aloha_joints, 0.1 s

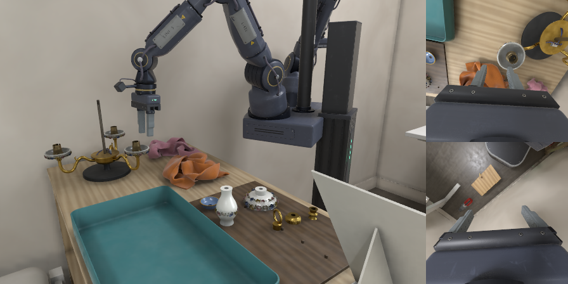R joints 49 -35 -24 119 -20 74 -9, 42 -439 346, 0 0 -100, 87 50 0, 110. L joints 62 20 18 100 -31 45 -135, 324 541 179, 3 7 -100, 95 -31 0, 45. Torso joints 573. Base. Camera -373 1233 430, 51 -81 -29, -85 -53 -2
[1.080, 0.351, 0.311, 1.750, -0.540, 0.792, -2.365, 0.41, 0.859, -0.604, -0.416, 2.085, -0.354, 1.290, -0.158, 1.00, 0.573, 0.000, 0.000, 0.000]

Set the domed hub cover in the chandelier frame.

[1.004, 0.294, 0.187, 1.839, -0.578, 0.746, -1.915, 0.41, 0.859, -0.604, -0.416, 2.085, -0.354, 1.291, -0.158, 1.00, 0.573, 0.000, 0.000, 0.000]
